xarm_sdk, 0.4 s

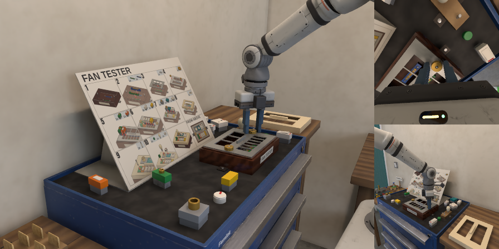R 498 -72 61, 1 0 -100, -60 -80 0, 31. Camera 48 828 389, 59 -75 -30, -78 -62 1
arm.set_servo_cartesian([497.9, -72.3, 60.5, -179.7, -0.2, -36.6])
arm.set_gripper_position(239)

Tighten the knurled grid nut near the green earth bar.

arm.set_servo_cartesian([498.1, -72.0, 60.1, -180.2, -0.1, 16.5])
